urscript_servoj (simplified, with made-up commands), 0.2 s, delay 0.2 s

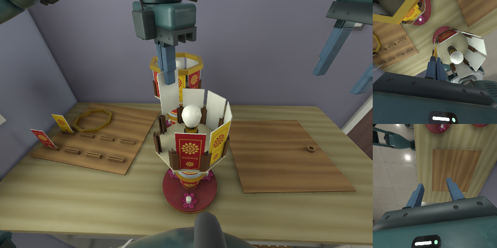R joints 151 42 -122 101 -46 97 117, 382 -211 372, 0 0 -100, 93 37 0, 56. L joints 116 26 -82 92 -65 107 -150, 411 80 343, 0 -1 -100, -68 -74 0, 1. Torso joints 348. Base. Head 6 41. Camera 113 9 483, 75 8 -66, 11 -99 0
right: servoj([2.6415, 0.7361, -2.1242, 1.7561, -0.8072, 1.6911, 2.0340])
right: rq_move(125)
left: servoj([2.0275, 0.4488, -1.4271, 1.6112, -1.1277, 1.8696, -2.6218])
left: rq_move(252)
set_torso([0.348])
set_base([0.000, 0.000, 0.0000])
set_head([0.1103, 0.7215])

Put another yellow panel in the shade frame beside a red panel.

left: servoj([2.0185, 0.4534, -1.4302, 1.6244, -1.1340, 1.8601, -2.6174])
left: rq_move(255)
set_base([0.000, 0.000, 0.0002])
set_head([0.1089, 0.7215])
